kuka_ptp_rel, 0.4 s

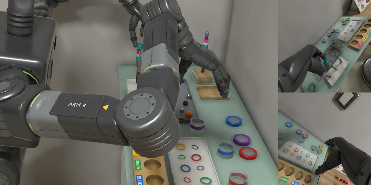R joints 112 35 -72 114 -106 101 -106, 471 -98 1055, 0 0 -100, 100 0 0, 96, tips 15 -12 123, 21 106 124, 4 106 125, -13 107 122, -28 104 102. L joints 112 96 -84 123 107 -71 6, 369 348 979, -8 -15 -99, -90 43 0, 6, tips 15 -31 124, 16 -60 125, 6 -44 70, -10 -41 62, -22 -40 56. Torso joints 202. Base. Camera 235 -1071 1584, 8 87 -48, 100 -7 4

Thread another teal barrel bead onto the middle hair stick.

L: PTP_REL {A1 -1.03, A2 1.21, A3 -3.36, A4 1.25, A5 -1.86, A6 3.65, A7 -1.05}
L: GRIP(0.0)
